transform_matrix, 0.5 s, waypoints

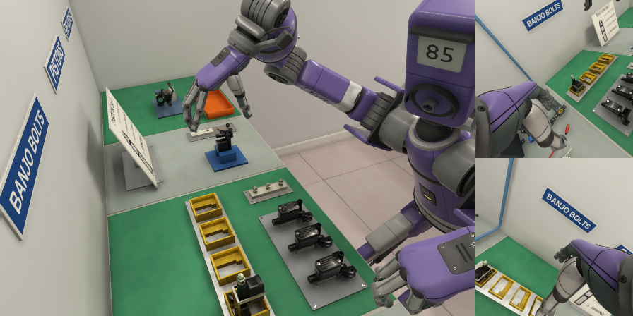R 586 -121 1182, 0 0 -100, 100 0 0, 96, tips 15 -12 123, 21 106 124, 4 106 125, -13 107 122. L 451 280 1092, -13 -9 -99, -94 33 9, 62, tips 15 -9 124, 24 -86 126, 6 -85 125, -10 -40 66. Base. Camera 738 414 1491, -26 -76 -59, -93 35 -4
right matrix: 0.000 1.000 0.001 0.586 1.000 0.000 0.000 -0.121 0.000 0.001 -1.000 1.182; gripper: 0.096; thumb: 0.015 -0.012 0.123; index: 0.021 0.106 0.124; middle: 0.004 0.106 0.125; ring: -0.013 0.107 0.122
left matrix: -0.315 -0.940 -0.129 0.451 -0.941 0.328 -0.086 0.280 0.123 0.095 -0.988 1.092; gripper: 0.062; thumb: 0.015 -0.009 0.124; index: 0.024 -0.086 0.126; middle: 0.006 -0.085 0.125; ring: -0.010 -0.040 0.066
base: 0.000 0.000 0.000

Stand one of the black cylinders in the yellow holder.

left matrix: -0.682 -0.637 -0.360 0.448 -0.636 0.759 -0.138 0.195 0.361 0.135 -0.923 1.024; gripper: 0.054; thumb: 0.015 -0.012 0.124; index: 0.024 -0.082 0.126; middle: 0.006 -0.082 0.125
